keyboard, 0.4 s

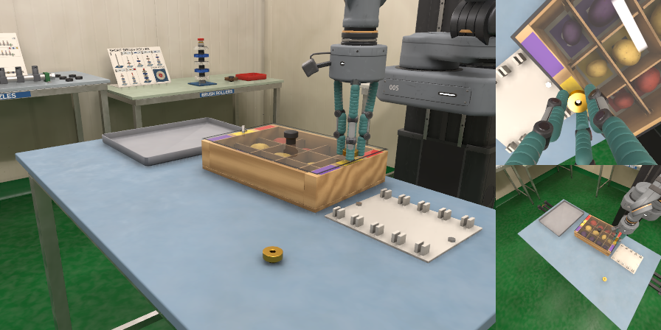R 200 240 810, 0 100 0, -72 0 70, 28. Base. Camera 336, 0 32 95, 100 0 0

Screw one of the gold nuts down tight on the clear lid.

> q3 z14
